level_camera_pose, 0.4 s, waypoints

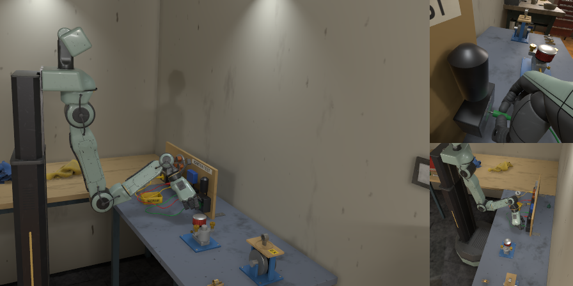R -45 777 1827, 33 88 34, 44 17 -88, 0, tips 22 43 129, 25 66 131, 8 54 76, -13 52 68. Base. Camera 830, 2 24 97, 100 -7 0
R489694707533588534544517412000t500500500i500500500m500500500r500500500 B500500500

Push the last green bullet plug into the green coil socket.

R491694708533588534544517412001t504524485i505477484
